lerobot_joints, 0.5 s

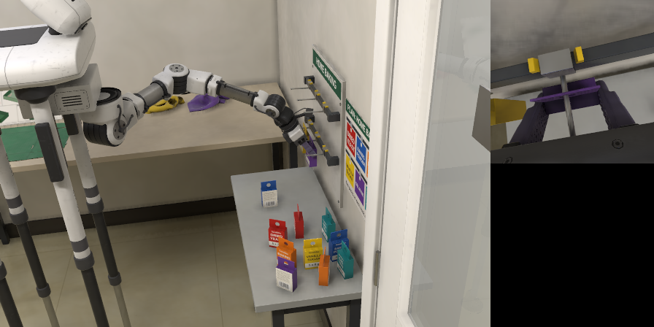R joints -56 97 106 87 -77 -46 142, 915 143 193, 56 -1 -83, -2 -100 0, 55. Torso joints 675. Base. Camera 506 -1520 1093, 9 87 -48, 99 -14 -7
{"j1.pos": -56.5, "j2.pos": 96.5, "j3.pos": 105.6, "j4.pos": 86.7, "j5.pos": -76.8, "j6.pos": -45.7, "j7.pos": 142.1, "grip.pos": 50, "t1.pos": 675.5, "forward.pos": 0.0, "left.pos": 0.0, "turn_left.pos": 0.0}

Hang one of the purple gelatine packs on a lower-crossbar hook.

{"j1.pos": -56.5, "j2.pos": 96.5, "j3.pos": 105.5, "j4.pos": 86.6, "j5.pos": -77.0, "j6.pos": -45.6, "j7.pos": 142.6, "grip.pos": 65, "t1.pos": 675.5, "forward.pos": 0.1, "left.pos": 0.0, "turn_left.pos": 0.0}
